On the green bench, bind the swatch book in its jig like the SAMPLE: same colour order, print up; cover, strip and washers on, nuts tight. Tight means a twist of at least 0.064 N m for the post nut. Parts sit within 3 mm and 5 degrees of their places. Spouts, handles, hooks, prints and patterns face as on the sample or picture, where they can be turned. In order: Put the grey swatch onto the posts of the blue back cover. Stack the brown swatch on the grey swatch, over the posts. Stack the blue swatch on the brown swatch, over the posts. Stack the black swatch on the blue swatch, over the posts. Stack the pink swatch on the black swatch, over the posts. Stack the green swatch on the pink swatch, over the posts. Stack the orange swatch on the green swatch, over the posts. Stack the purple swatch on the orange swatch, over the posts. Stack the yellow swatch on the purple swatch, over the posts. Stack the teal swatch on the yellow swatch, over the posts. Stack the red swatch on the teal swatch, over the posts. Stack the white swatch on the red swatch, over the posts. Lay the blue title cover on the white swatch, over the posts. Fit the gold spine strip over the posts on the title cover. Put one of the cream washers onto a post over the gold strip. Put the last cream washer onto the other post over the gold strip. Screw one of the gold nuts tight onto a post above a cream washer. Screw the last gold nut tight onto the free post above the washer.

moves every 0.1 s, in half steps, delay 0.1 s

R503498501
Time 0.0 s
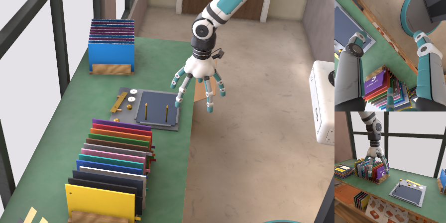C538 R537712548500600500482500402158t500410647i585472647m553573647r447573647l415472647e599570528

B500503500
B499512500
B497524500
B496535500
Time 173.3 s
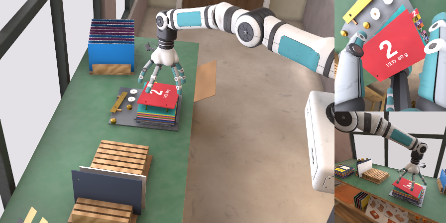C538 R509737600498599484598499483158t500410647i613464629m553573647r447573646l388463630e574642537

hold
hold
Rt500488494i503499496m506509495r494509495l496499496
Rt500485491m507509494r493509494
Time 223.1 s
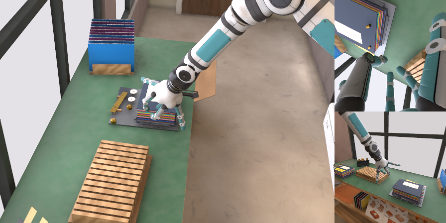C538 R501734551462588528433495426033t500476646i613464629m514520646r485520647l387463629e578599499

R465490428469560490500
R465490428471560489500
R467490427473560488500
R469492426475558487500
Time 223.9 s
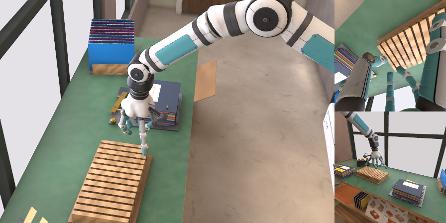C538 R487730518497600506401496512033t500476646i613464629m514520646r485520647l387463629e566608485

R490494474491522495500
R494496483494514496500
R498496490
R501498497498502501500
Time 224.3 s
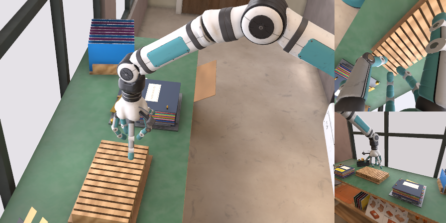C538 R484730513500600500404500526033t500476646i613464629m514520646r485520647l387463629e565611484

hold
hold
hold
hold
R503500503
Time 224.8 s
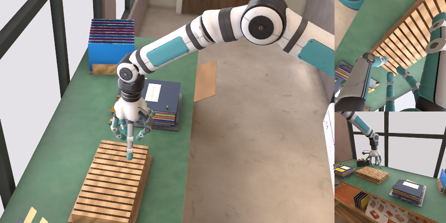C538 R484730512500600499404500527033t500476646i613464629m514520646r485520647l387463629e565611484

hold
hold
hold
B501498500
B503491500
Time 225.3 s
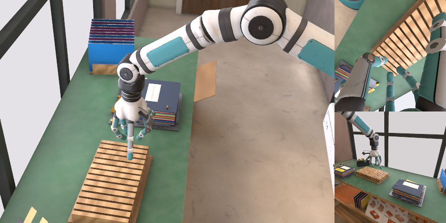C538 R484730513500600499404500527033t500476646i613464629m514520646r485520647l387463629e565611484

B507482500
B512473500
B515464500
B518456501
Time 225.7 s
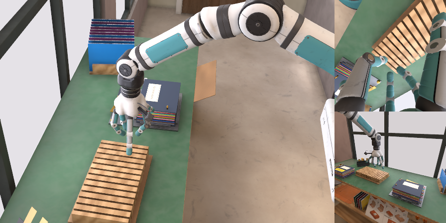C538 R483730520500600500404500527033t500476646i613464629m514520646r485520647l387463629e563611492

B521450501
B523445501
B524441500
B525439500
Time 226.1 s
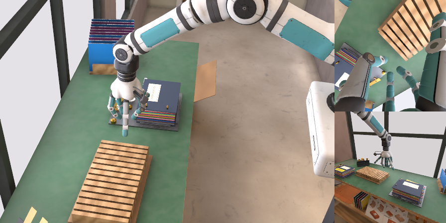C538 R478730542500600500404500527033t500476646i613464629m514520646r485520647l387463629e558611514

B526438501
B526438501
B525440500
B523443500
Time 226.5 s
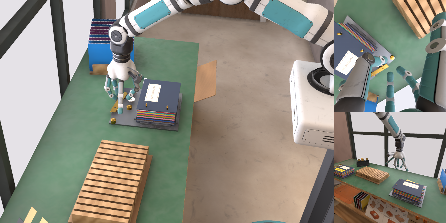C538 R472730570500600499404500527033t500476646i613464629m514520646r485520647l387463629e552611543

B521448501
B519455501
B516462500
B512470500
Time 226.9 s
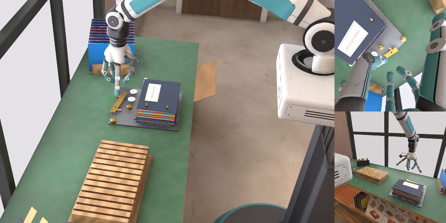C538 R466730595500600499404500527033t500476646i613464629m514520646r485520647l387463629e547611567

B509478500
B505488500
hold
hold
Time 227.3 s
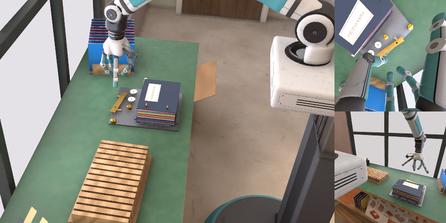C538 R464730606500600499404500527033t500476646i613464629m514520646r485520647l387463629e545610577

hold
hold
R502500504
hold
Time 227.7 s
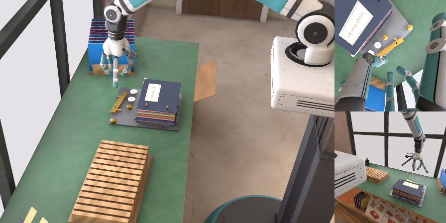C538 R464730605500600500404500527033t500476646i613464629m514520646r485520647l387463629e545611577

hold
hold
hold
R503506501e498512501
R503522501e498528501
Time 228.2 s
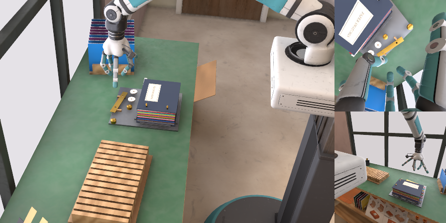C538 R464730605500600499404500527033t500476646i613464629m514520646r485520647l387463629e545611577

R503538501e498542501
R502546499e498548501
R502546499e498550501
R502540499e498546501
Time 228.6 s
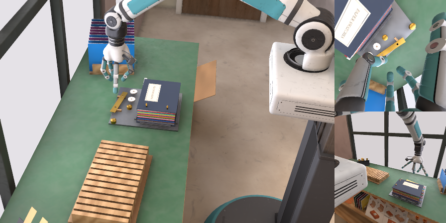C538 R464738605500600499404500527033t500476646i613464629m514520646r485520647l387463629e544618577

R503526501e502536499
hold
hold
hold
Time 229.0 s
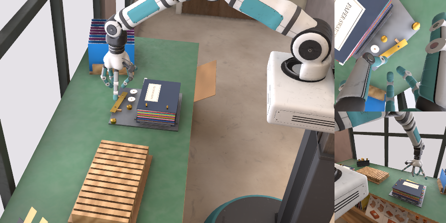C538 R464744605500600499404500527033t500476646i613464629m514520646r485520647l387463629e545625577

hold
hold
R502506499
R502514499
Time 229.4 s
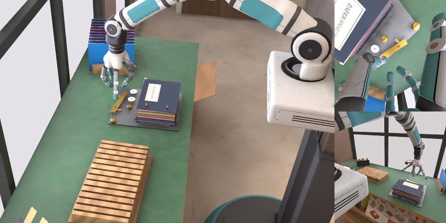C538 R464744605500600499404500527033t500476646i613464629m514520646r485520647l387463629e545625577

R504528498
R504538500
R506544499
R506542499501502502500
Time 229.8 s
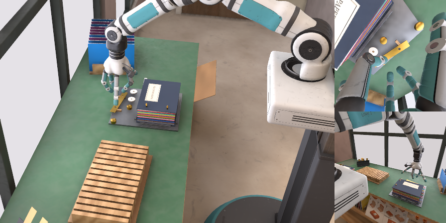C538 R465751605500600499404501527033t500476646i613464629m514520646r485520647l387463629e543629578

R504530498
R504518498
R501506502
hold
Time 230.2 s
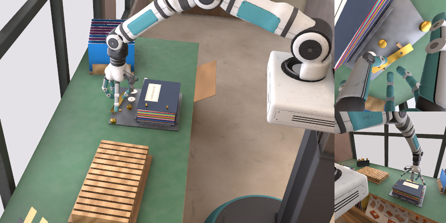C538 R465757605500600500404500528033t500476646i613464629m514520646r485520647l387463629e542633578

hold
hold
R504510498502500499500
R504522498
R504528500
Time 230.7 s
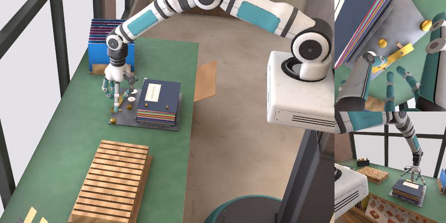C538 R465758605500600500404500528033t500476646i613464629m514520646r485520647l387463629e542633578

R503524501
R503518501
R502512499
hold
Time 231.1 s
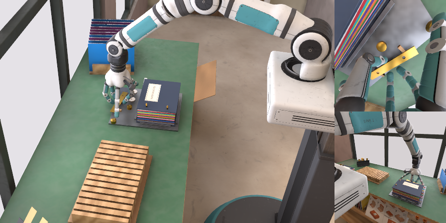C538 R465764605500600501404500528033t500476646i613464629m514520646r485520647l387463629e541638578

hold
R503498501
hold
Rt500501500m499499500r502498499
Rt500504500m497496500r504495499
Rt500504500r503496500
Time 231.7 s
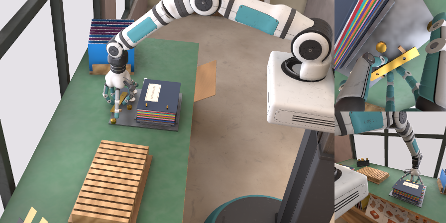C538 R465765605500600501404500528031t500476646i613464629m514519646r486519647l387463629e541638578

Rt500504500m497496500r503496500
Rt500502499m499499499r501499499
Rt500505498i497501503m497497498r502497498l502501502
Rt500508496i494502505m496494496r504495496l505502505
Rr504494497l508503507
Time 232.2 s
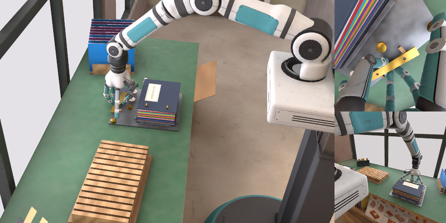C538 R465765605500600501404500528023t500480646i612464630m511516646r489516646l388463630e541638578

Ri494502505l508502506
R503490501i494502505r502495498l507502505
R502484499i494502505l506502505
R500476500500504500500i494502504l506502504
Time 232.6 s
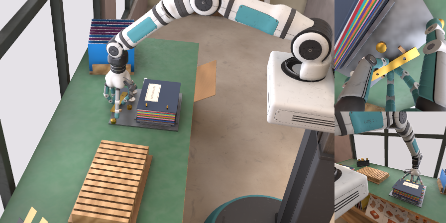C538 R465764605500600501404500528021t500481646i605466636m510515645r490515646l397466637e541638578

R500470500500508500500i493502504m498495498l506502504
R503456497500514500500i494502504r502494498l504501502
R509446491499520498500i493502504l504501502
R523436483500532500500
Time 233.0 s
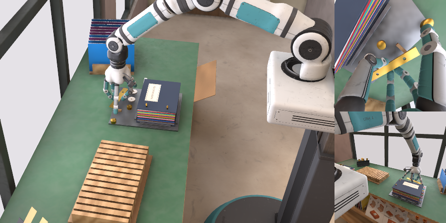C538 R465758604500600501406500533021t500481646i597469641m510515646r490515646l403469642e542633578

R539434474500544500500t500507496l504501502
R554440465500554500500i497501501m499494498l504501502
R566452457500560500500
R573464452499562498500i497501501r502494497l503501501
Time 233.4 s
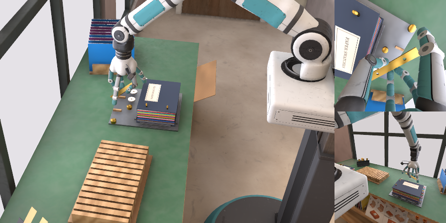C538 R473745599500600501421500561021t500481646i592470644m510515646r490515646l407470644e548617574

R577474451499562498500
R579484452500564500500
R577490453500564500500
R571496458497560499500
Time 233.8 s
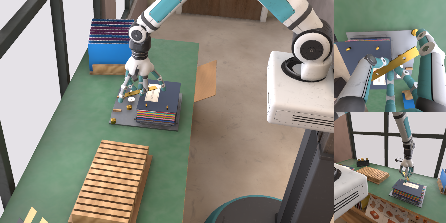C538 R489739588500600501457499590021t500481646i589471645m511514646r490514646l411471645e556602569

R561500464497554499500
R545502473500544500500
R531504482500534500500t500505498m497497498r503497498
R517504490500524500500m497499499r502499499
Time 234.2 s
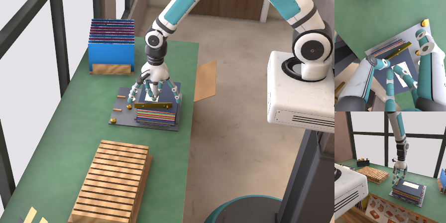C538 R502739580500600500496500600011t500487642i589471645m510510644r491510644l411471645e561595565

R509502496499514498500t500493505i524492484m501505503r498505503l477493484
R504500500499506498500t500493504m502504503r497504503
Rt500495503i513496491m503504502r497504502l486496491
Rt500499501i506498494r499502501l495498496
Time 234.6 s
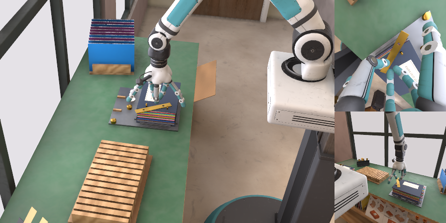C538 R504740578501600500509500600016t500483646i607466635m509513646r491513646l395466635e562595565

Rt500499501m502502501r499502501l497499498
Rt500486505m508512505r491512505l497499497
Rt500467507m521529506r479529506
Rt500443503m531542504r469543504l499500499
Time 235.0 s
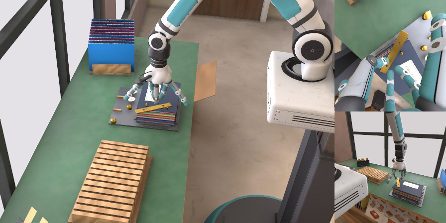C538 R504740579501600500509500600027t500478648i612464629m513517648r488517648l388464630e562595565

Rt500448497m530542499r469542498
Rt500464493m520528496r477531494
Rt500483494m513518494r486519494
Rm508510495
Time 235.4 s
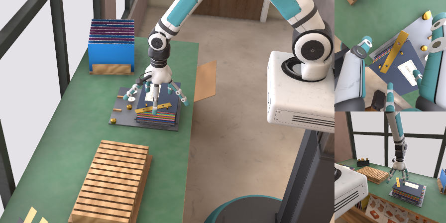C538 R504740579501600500509500600142t500418650i613464629m545563651r454563650l387463629e562595565

Rt500498499
Rt500499500
Rt500504500m500500499r500500499
Rt500511500m497497500r503497500
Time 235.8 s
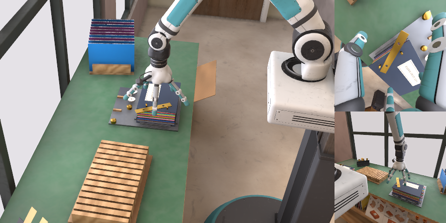C538 R504740579501600500509500600158t500411647i613464629m553572647r447572647l387463629e562595565

Rt500512500m495494500r505494500
R503498501500498500500t500509500m494492500r506492500
R503498501500496500500t500506500m494492500r506491500
R502498499500496500500t500505500m494492500r506492500
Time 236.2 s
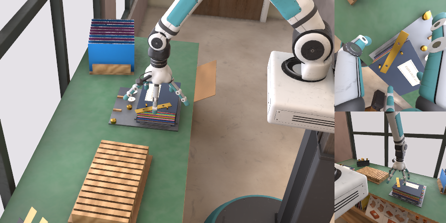C538 R504740579501600500508500600144t500423647i613464629m548566647r452566647l387463629e562595565

R502498499500496500500m494491500r506492500
R501498502500494500500t500504500m493491500r506492500
R501498502500492500500t500505500m493491500r506491500
R501498502499492503500t500507500m493491500r506491500
